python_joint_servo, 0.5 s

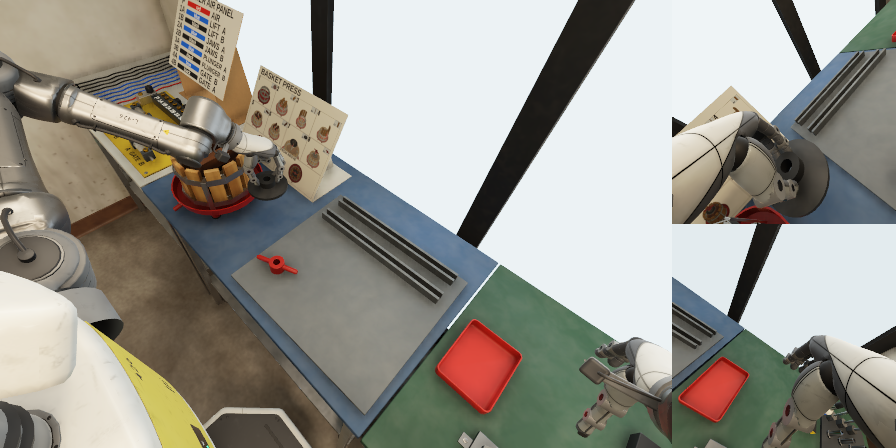R joints 69 95 -53 112 -96 67 -141, 558 -359 305, 0 0 -100, 100 0 0, 104, tips 9 -10 133, 25 112 135, 7 113 135, -11 113 131. L joints 77 102 -96 130 60 -34 48, 548 411 181, 0 -1 -100, -97 26 0, 35, tips 14 -24 134, 27 -75 136, 7 -75 135, -11 -46 60. Torso joints 750. Base. Camera 211 -175 782, 47 44 -77, 71 -70 3
right.servo_j([1.199, 1.657, -0.931, 1.954, -1.682, 1.165, -2.455])
right.gripper.move(0.104)
right.move_thumb(0.009, -0.010, 0.133)
right.move_index(0.025, 0.112, 0.135)
right.move_middle(0.007, 0.113, 0.135)
right.move_ring(-0.011, 0.113, 0.131)
left.servo_j([1.348, 1.784, -1.672, 2.275, 1.045, -0.595, 0.841])
left.gripper.move(0.035)
left.move_thumb(0.014, -0.024, 0.134)
left.move_index(0.027, -0.075, 0.136)
left.move_middle(0.007, -0.075, 0.135)
left.move_ring(-0.011, -0.046, 0.060)
torso.move(0.750)
base.move(0.000, 0.000, 0.000)

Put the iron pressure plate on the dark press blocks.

right.servo_j([1.198, 1.658, -0.932, 1.954, -1.683, 1.164, -2.455])
left.servo_j([1.480, 1.942, -1.581, 2.044, 1.889, -0.723, -0.133])
left.gripper.move(0.020)
left.move_thumb(0.016, -0.058, 0.123)
left.move_index(0.024, -0.058, 0.131)
left.move_middle(0.006, -0.059, 0.129)
